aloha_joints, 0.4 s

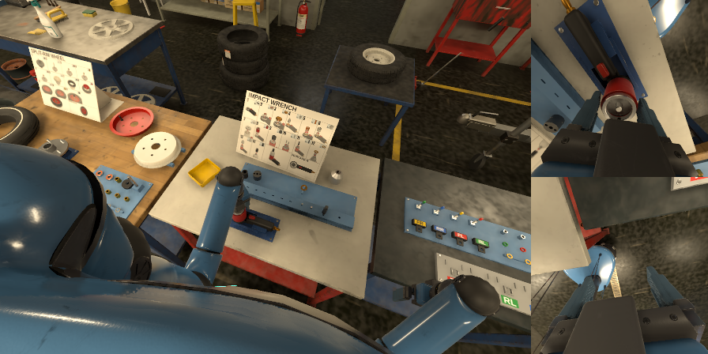R joints 36 -12 124 0 -112 -36, 292 -366 976, 0 0 -100, 0 -100 0, 94. L joints 6 -4 108 0 -104 -137, 406 258 932, 1 0 -100, -76 65 -1, 65. Torso joints 810. Base. Camera 90 35 1724, 52 18 -83, 34 -94 1
[0.106, -0.062, 1.890, -0.006, -1.824, -2.385, 0.69, 0.631, -0.216, 2.166, 0.003, -1.956, -0.629, 1.00, 0.810, 0.000, 0.000, 0.000]

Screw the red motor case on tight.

[0.101, -0.058, 1.885, -0.011, -1.830, -1.487, 0.69, 0.631, -0.216, 2.166, 0.003, -1.956, -0.629, 1.00, 0.810, 0.000, 0.000, 0.000]
